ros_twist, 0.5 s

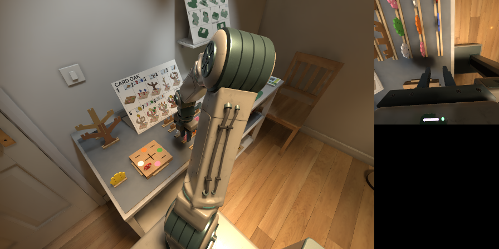R 349 -257 105, 0 0 -100, -100 0 0, 30. Base. Camera -18 93 684, 51 -50 -70, -70 -72 0

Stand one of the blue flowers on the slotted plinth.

twist: {linear: {x: -0.028, y: -0.203, z: -0.048}, angular: {x: 0.00, y: 0.00, z: 0.00}}
gripper: {position: 0.030}
cmd_vel: {linear: {x: 0.000, y: 0.000}, angular: {z: 0.000}}
